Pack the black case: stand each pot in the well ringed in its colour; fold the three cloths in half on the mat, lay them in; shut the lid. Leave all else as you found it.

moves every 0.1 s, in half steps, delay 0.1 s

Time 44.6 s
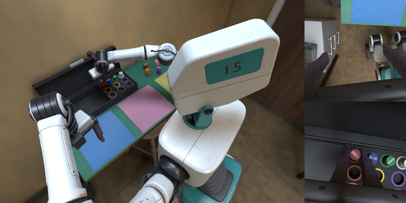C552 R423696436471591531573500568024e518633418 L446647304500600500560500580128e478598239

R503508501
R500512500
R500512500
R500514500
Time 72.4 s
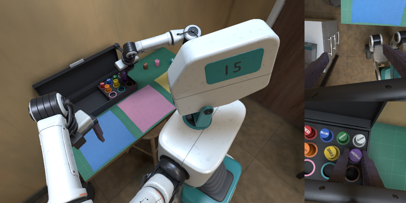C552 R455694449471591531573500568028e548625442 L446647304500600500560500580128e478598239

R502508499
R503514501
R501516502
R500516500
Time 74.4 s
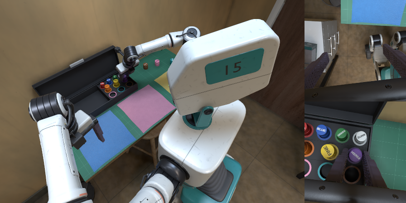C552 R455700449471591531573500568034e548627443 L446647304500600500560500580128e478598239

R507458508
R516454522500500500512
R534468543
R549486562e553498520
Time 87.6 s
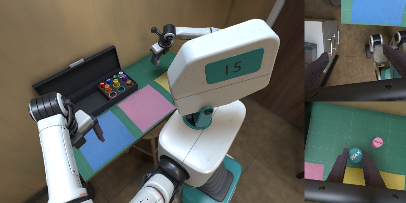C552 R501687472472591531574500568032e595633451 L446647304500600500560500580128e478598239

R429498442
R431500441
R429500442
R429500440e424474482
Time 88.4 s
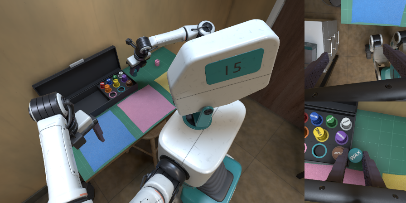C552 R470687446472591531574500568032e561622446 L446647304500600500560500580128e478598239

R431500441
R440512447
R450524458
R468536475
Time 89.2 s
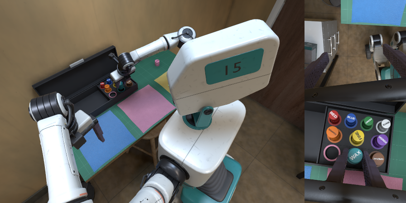C552 R452695430472591531574500568032e540624437 L446647304500600500560500580128e478598239

R501502502
hold
hold
R502504499
R502508499
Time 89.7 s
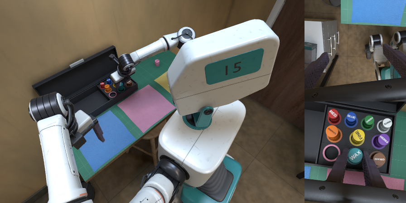C552 R452697430472591531573500568032e540624437 L446647304500600500560500580128e478598239

R500514500
R500516500
R500516500
R500516500
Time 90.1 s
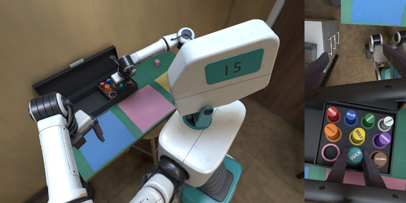C552 R452700430472591531574500568032e540625437 L446647304500600500560500580128e478598239

R500514500
R500510500
hold
hold
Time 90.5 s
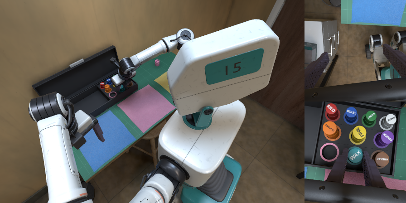C552 R452703430472591531573500568032e539627438 L446647304500600500560500580128e478598239

hold
R500500500500500500510
R500500500501500502506
hold
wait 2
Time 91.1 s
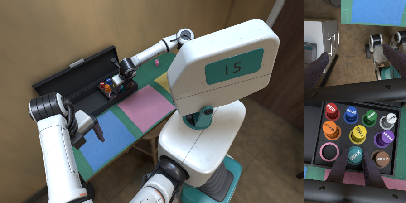C552 R452703430471591531573501568038e539627438 L446647304500600500560500580128e478598239

hold
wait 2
R500486500
R500470500
R503454503
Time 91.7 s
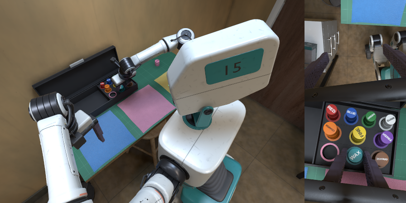C552 R452701430471590531573501568038e540626438 L446647304500600500560500580128e478598239

R508448510499500498508
R525456530
R543472551
R554488566
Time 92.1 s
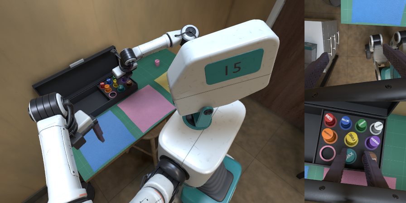C552 R456691434471591531573500568038e544623438 L446647304500600500560500580128e478598239

R556496572
R558500571e569506529
R558500571e568506525
R558500571
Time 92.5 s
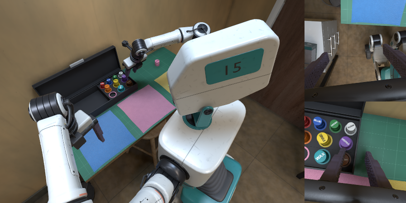C552 R468690450471591531573500568046e559624446 L446647304500600500560500580128e478598239

R558502571
R557502569
R558500571
R558500571
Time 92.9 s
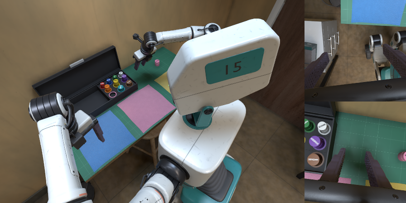C552 R481690465471591530573500568046e573628451 L446647304500600500560500580128e478598239

R558500571e556514504
R558500571
R558498571
R558500571
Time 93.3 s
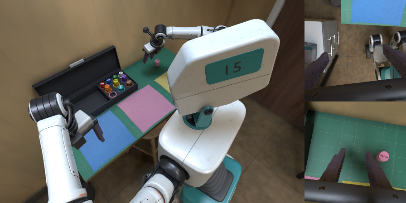C552 R493690481471591531573500568046e586632452 L446647304500600500560500580128e478598239

R556504570
R550522561
R540542550
R523560530
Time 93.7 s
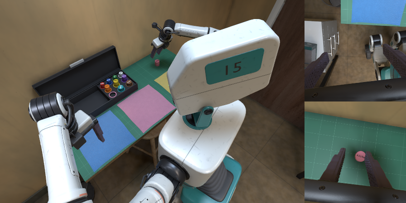C552 R505693495471591531573500568046e595637452 L446647304500600500560500580128e478598239

R508568510
R502562499e503510501
R502548499
R500532500
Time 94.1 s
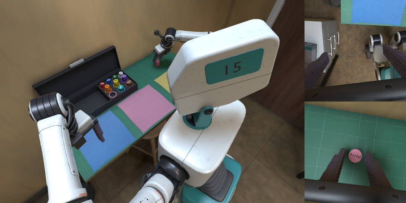C552 R507706497472591531573500568046e597642453 L446647304500600500560500580128e478598239

R500522500
R500510500
hold
hold
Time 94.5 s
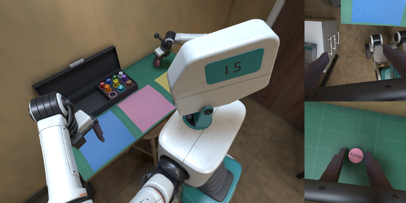C552 R507710497471591531573500568046e597643453 L446647304500600500560500580128e478598239

R499500498500500500480
hold
hold
hold
hold
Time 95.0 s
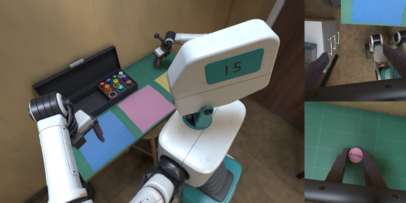C552 R507710497472591531574500568033e597643453 L446647304500600500560500580128e478598239

hold
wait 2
R500486500
R500468500
R501450502
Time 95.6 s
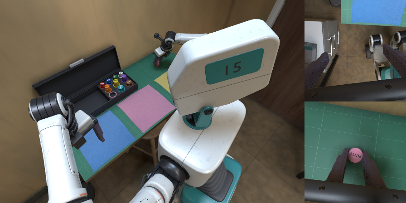C552 R507709497471591531573500568032e597643453 L446647304500600500560500580128e478598239

R500440500
R495424498
R490420491
R473436469
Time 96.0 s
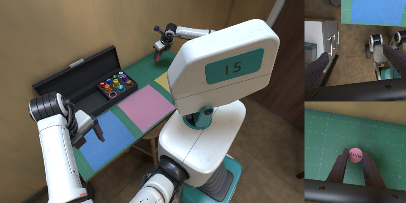C552 R506696497471591531573500568032e597640452 L446647304500600500560500580128e478598239

R453464444e468468498
R441486432e457466498
R437494428
R437500428
